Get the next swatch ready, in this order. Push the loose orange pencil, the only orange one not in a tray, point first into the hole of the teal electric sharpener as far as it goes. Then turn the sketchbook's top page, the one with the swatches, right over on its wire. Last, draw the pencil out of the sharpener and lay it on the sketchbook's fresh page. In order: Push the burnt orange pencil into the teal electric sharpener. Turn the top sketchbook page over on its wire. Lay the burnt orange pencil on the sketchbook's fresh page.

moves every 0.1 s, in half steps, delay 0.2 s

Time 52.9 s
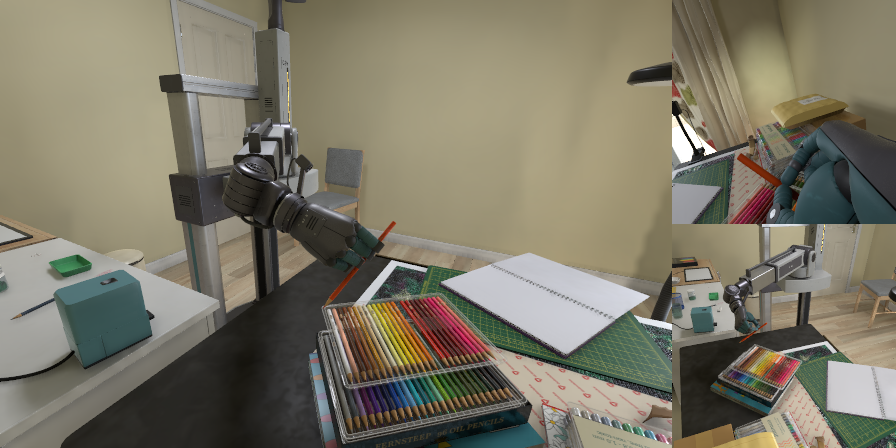C518 R522548363574559531547487413000t518539603i520554602m507532570r492528564l483530556e466522395

R610518540488476519500
R609516545488476517500
R607514547486476518500
R605514547486476518500
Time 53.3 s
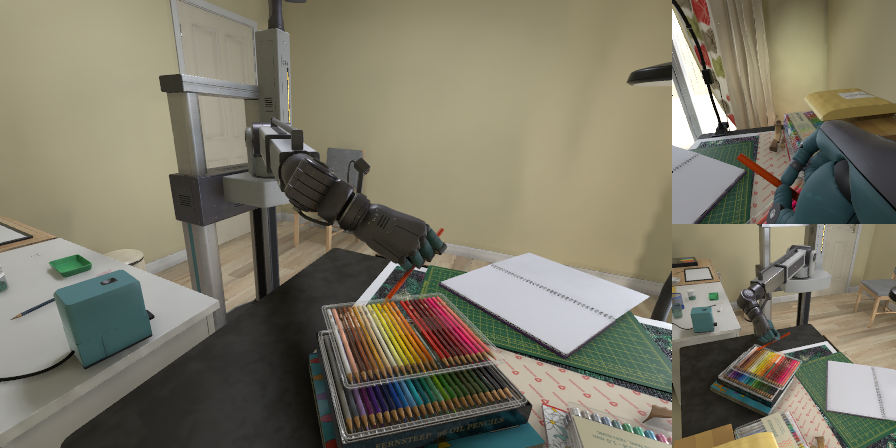C518 R544552371559572537563488423000t518539603i520554602m507532570r492528564l483530556e488520395

R604514552485476516500
R603512554485476516500
R602510559485476516500
R601510563485474516500
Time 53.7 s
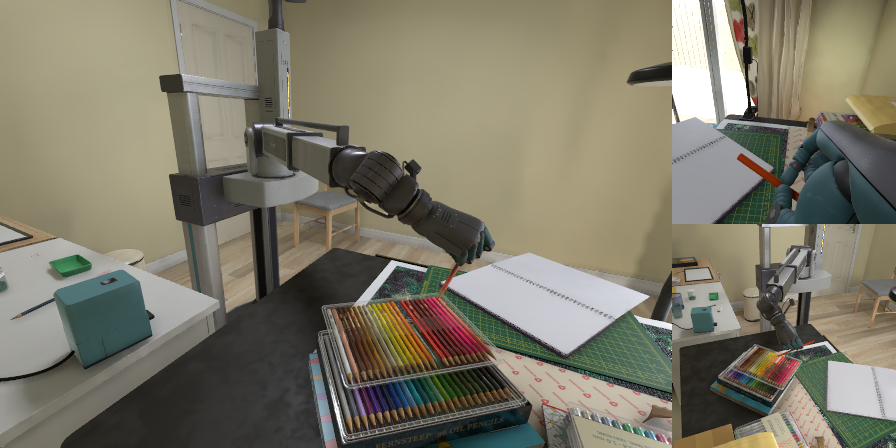C518 R566556381542582538577490437000t518539603i520554602m507532570r492528564l483530556e511518399

R597510566485474514500
R598510568482476512500
R594510569482476512500
R590516569482476512500
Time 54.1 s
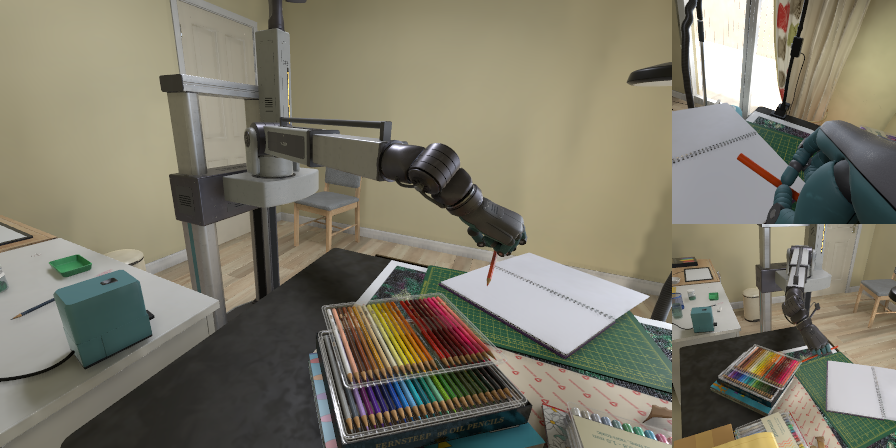C518 R586559394525590535588493454000t518539603i520554602m507532570r492528564l483530556e533515407

R585530566484476512500
R578548562486478509500
R563572549489484507500
R543590535491490504500
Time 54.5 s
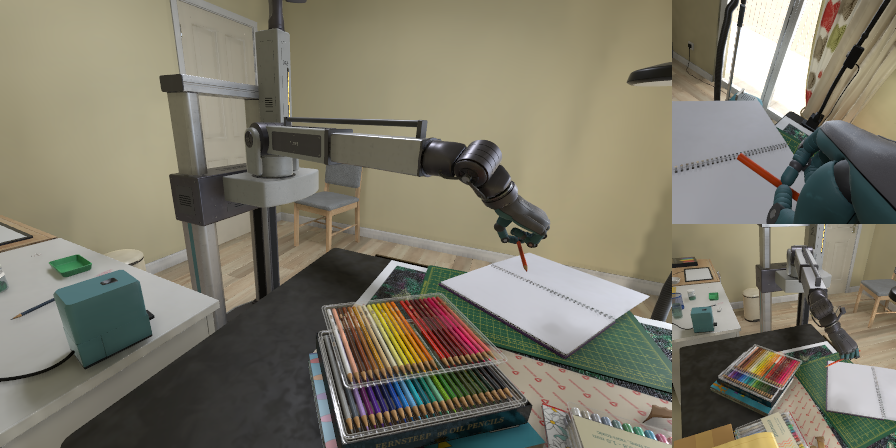C518 R605563408511596527596497471000t518539603i520554602m507532570r492528564l483530556e555515417

R523604521494494501500
R509606510498496500500
R501586504
R498560500
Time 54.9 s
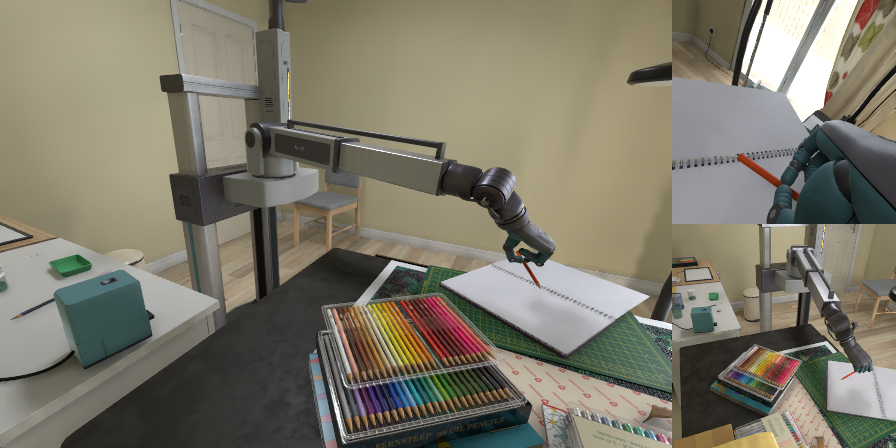C518 R615578416505598521598499480000t518539603i520554602m507532570r492528564l483530556e566529424

R498534500
R498520499
hold
hold
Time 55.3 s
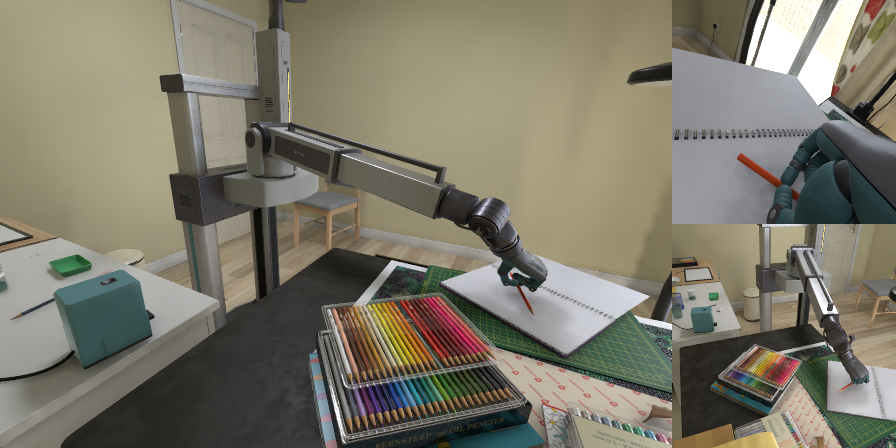C518 R615594417505598521598499481000t518539603i520554602m507532570r492528564l483530556e566541425

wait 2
R500500500
R498500500
hold
R498500499
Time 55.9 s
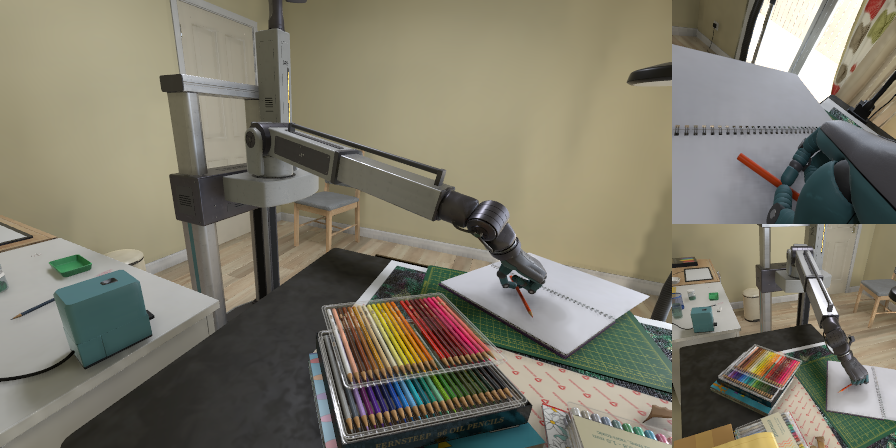C518 R615596417505598521598499481000t518539603i520554602m507532570r492528564l483530556e566542425

hold
hold
hold
R500504500
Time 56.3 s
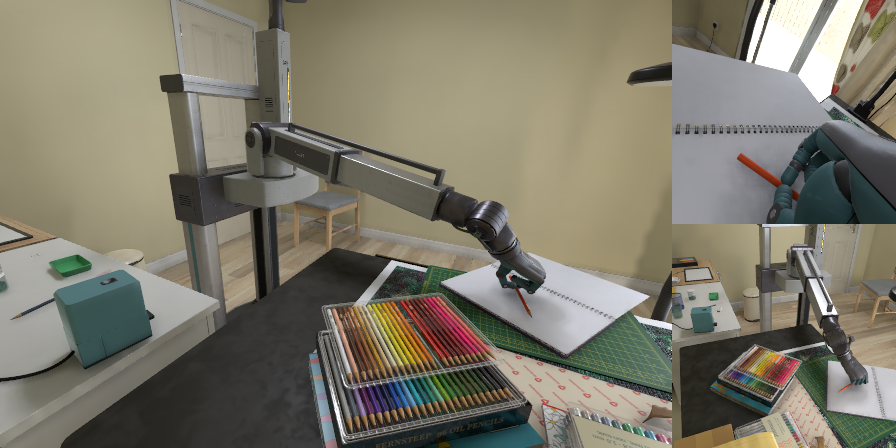C518 R614596417505598521598499481000t518539603i520554602m507532570r492528564l483530556e566542425

R500510500
R500512500
R500512500t501514491i503487489
R500512500
R501512498
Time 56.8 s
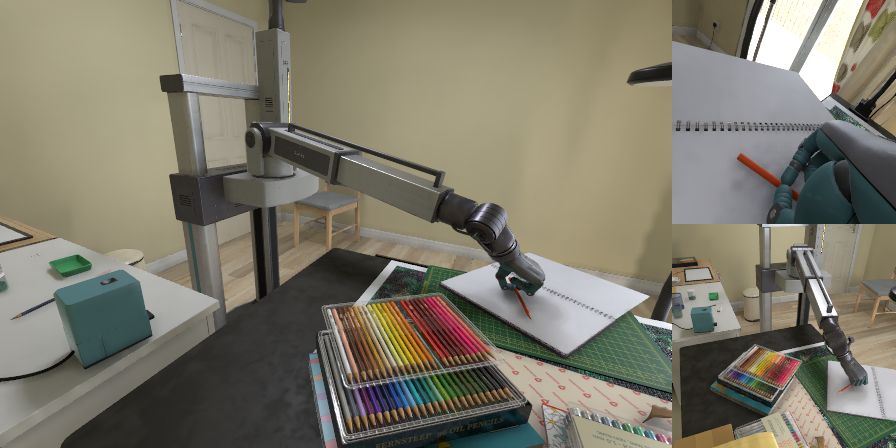C518 R614598417505598521598499481000t518539603i520554602m507532570r492528564l483530556e566544425

R500500500
hold
hold
hold
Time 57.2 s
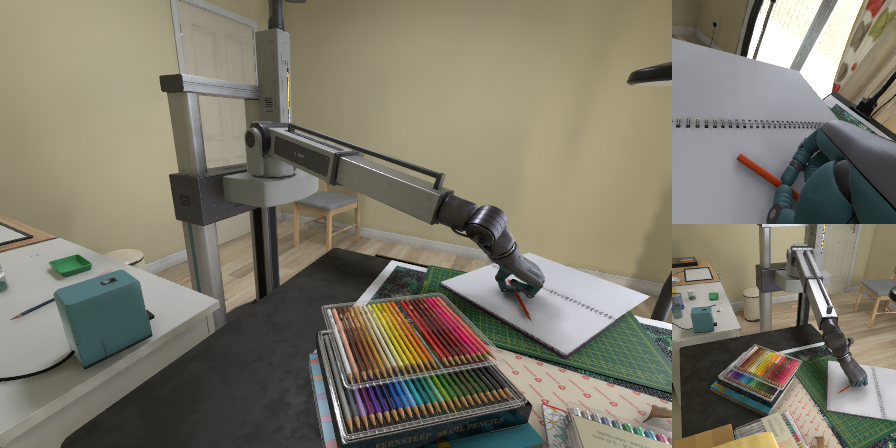C518 R614598417505598521598499481000t518539603i520554602m507532570r492528564l483530556e566545425

hold
hold
R501500498t500511494i502489492
Rt500504497i501496497r500500499
Rt500499500i500501500r500500499
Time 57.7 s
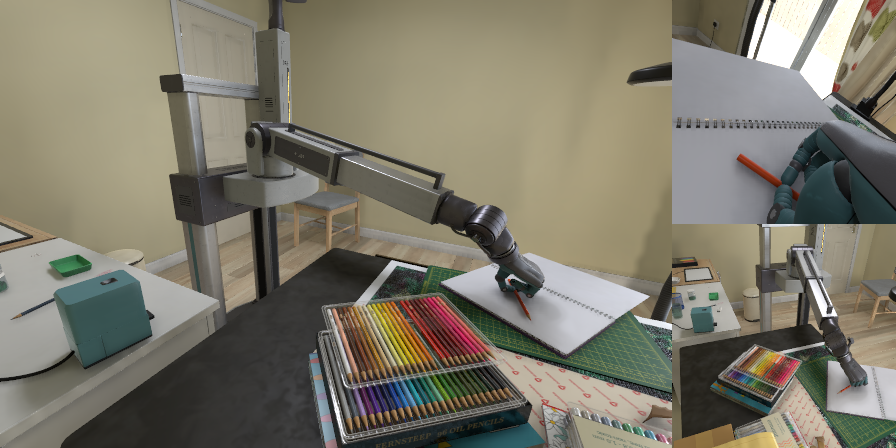C518 R614599417505598521598499481000t518539603i520554602m507532570r492528564l483530556e566544425

Rr499500500
Rt500499500r499500500
R500500500t500499500i499501500r500500499
Rt500497500i499503501r500500499
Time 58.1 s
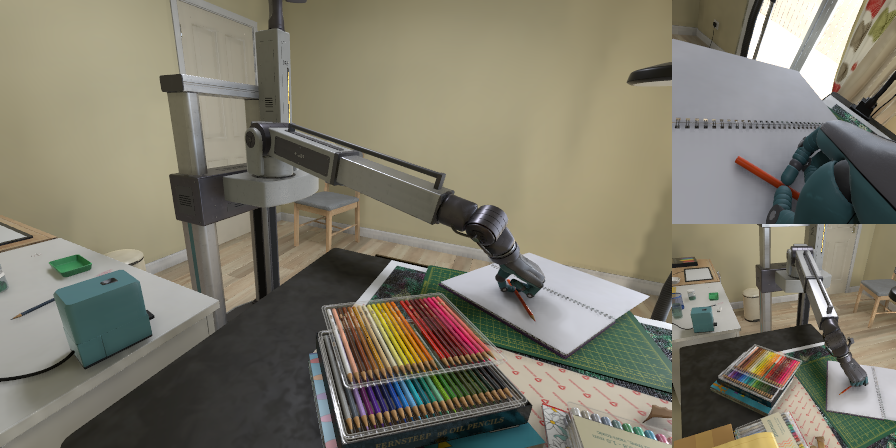C518 R614598417505598521598499481000t518538604i520555603m507532570r492528564l483530556e566544424

Rt500493501i499508502m500500503r500500503l500500502
Rt500491500i498512502m500499507r500501506l500500505
Rt498489501i498512502m500502510l500501510
Rt498486501i498511501m500502506r499502509l500501506
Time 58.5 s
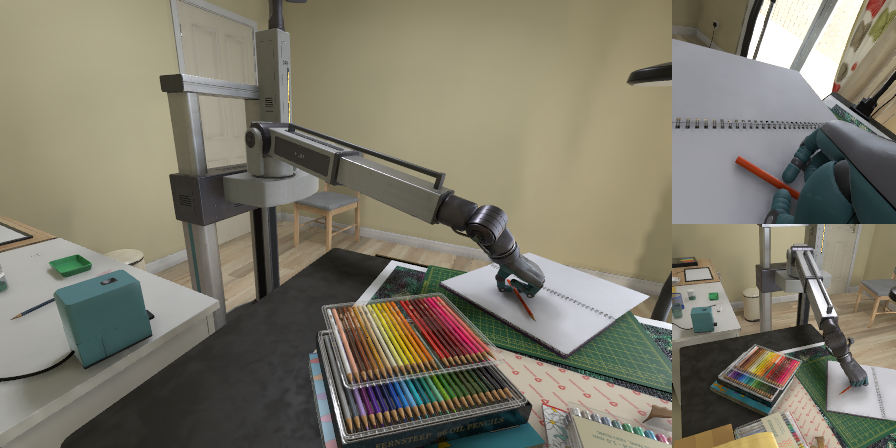C518 R614598417505598521598499481000t518534604i519560604m507532572r492528566l483530558e566544425

Rt498489502i498512501m500501504l500501504
Rt499491502i499510500m499503505r499502504l500501502
Rt499493501i499505500m499503507r500501503l500501506
Ri500499500
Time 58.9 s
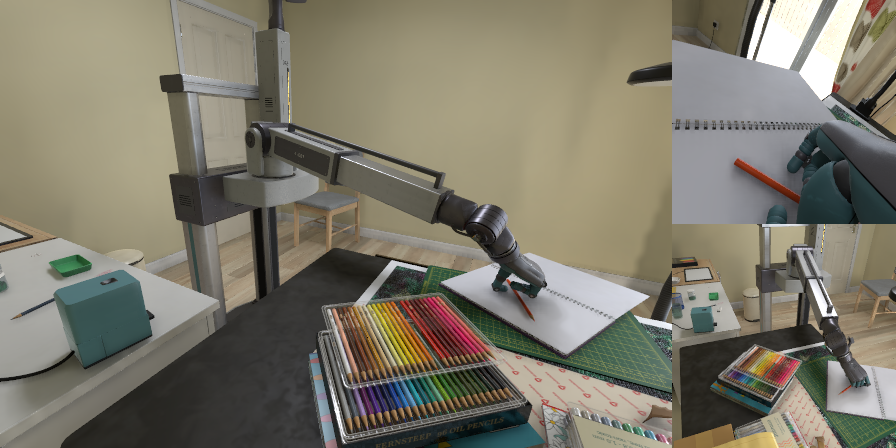C518 R614598417505598521598499480019t516521605i517575605m507533580r491530575l483531565e566544424

Rt500495500m500501503
hold
R498504500
R498502500t500497500i500499500
R498484500
R498462500
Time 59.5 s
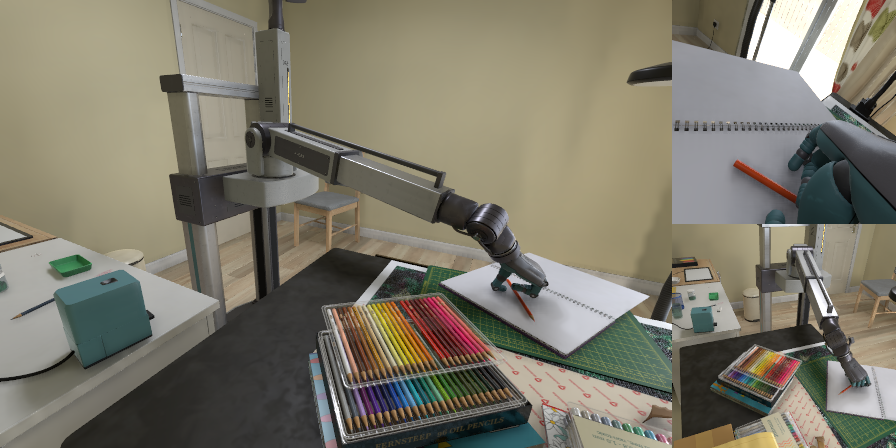C518 R614598417505598521598500480024t516518606i516576605m506536586r491531578l482532570e566544424

R491436504t501502499
R480420511t501504499
R464418523
R454424531t500503499
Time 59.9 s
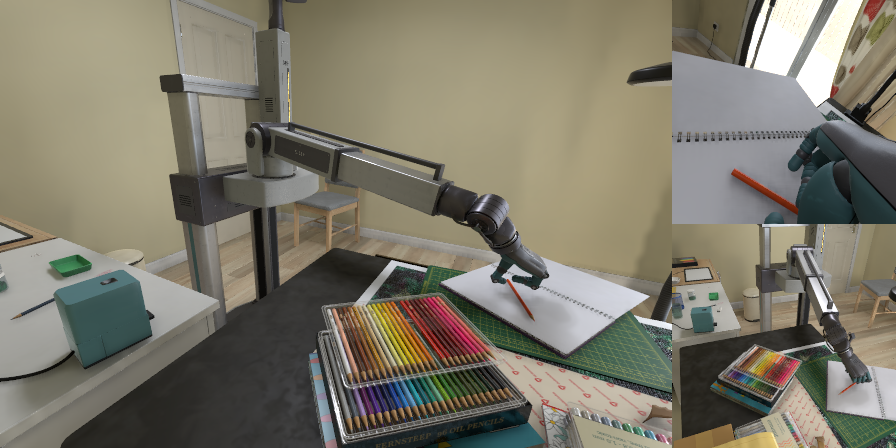C518 R614590417505598521598499481025t516517607i516576605m506536586r491531578l482532570e565537425

R454438531500500500500t500501499
R459452528
R468464522
R475474516
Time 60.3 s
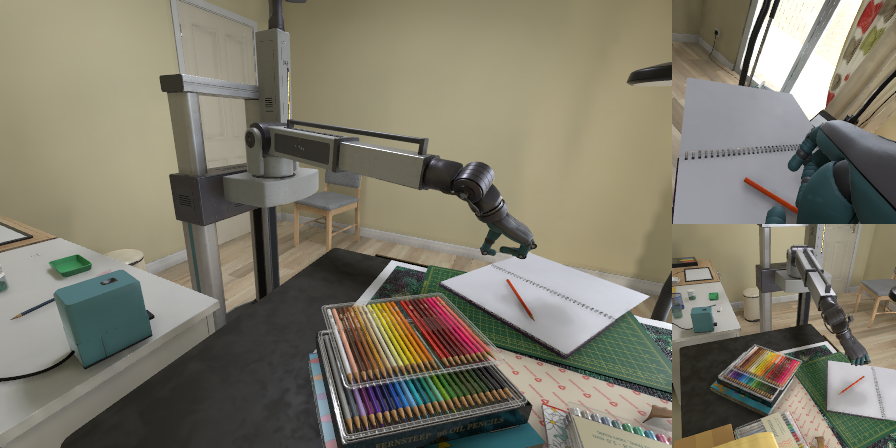C518 R605575423505598520598499480021t517521605i516576605m506536586r491531578l482532570e556524431

R487486507
hold
hold
R500500500
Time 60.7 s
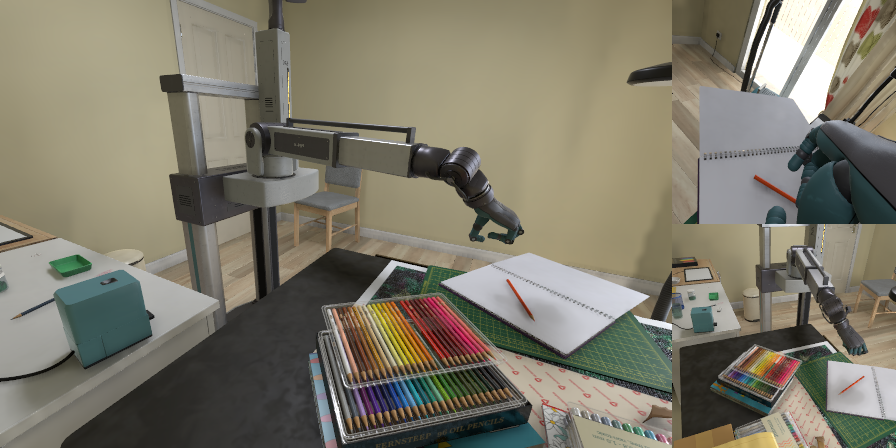C518 R600568426505598520598499480021t516520605i516576605m506536586r491531578l482532570e551518435

R500500500
hold
hold
hold
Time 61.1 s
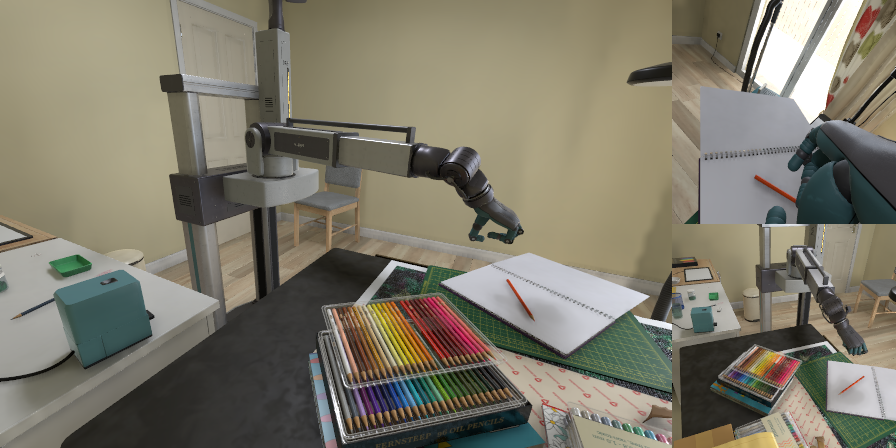C518 R600568426505598521598499480021t516520605i516576605m506536586r491531578l482532570e551518435

hold
hold
hold
hold
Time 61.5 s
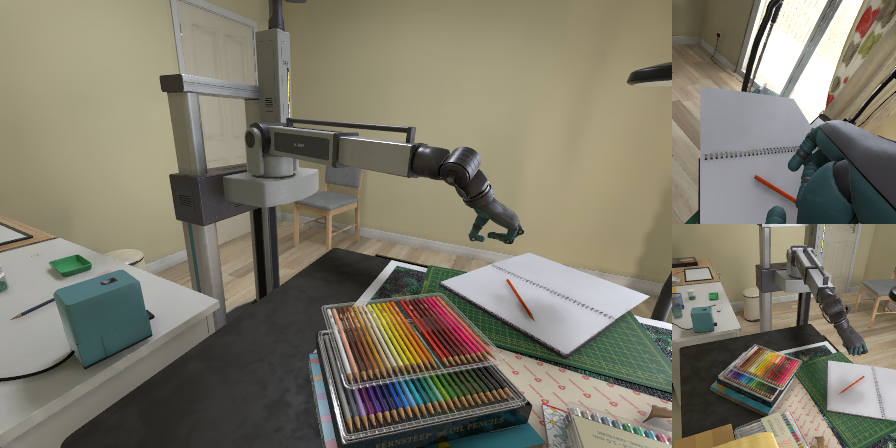C518 R600569426505598521598499480021t516520605i516576605m506536586r491531578l482532570e551518435

done
